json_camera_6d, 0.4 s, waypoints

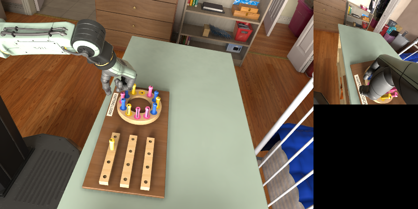R -150 -53 760, -30 67 68, 76 -26 59, 10, tips 19 36 149, 21 77 150, 8 52 89, -13 48 79. Camera 582, 13 -70 -70
{"arm": {"position": [-0.150, -0.053, 0.760], "rotation": [-0.575, -0.697, 0.428, 0.761, -0.263, 0.593], "gripper": 0.010, "thumb": [0.019, 0.036, 0.149], "index": [0.021, 0.077, 0.150], "middle": [0.008, 0.052, 0.089], "ring": [-0.013, 0.048, 0.079]}}

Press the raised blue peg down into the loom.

{"arm": {"position": [-0.157, -0.039, 0.774], "rotation": [-0.571, -0.703, 0.424, 0.756, -0.250, 0.604], "gripper": 0.011, "thumb": [0.019, 0.036, 0.149], "index": [0.021, 0.077, 0.150], "middle": [0.007, 0.053, 0.089], "ring": [-0.013, 0.048, 0.080]}}
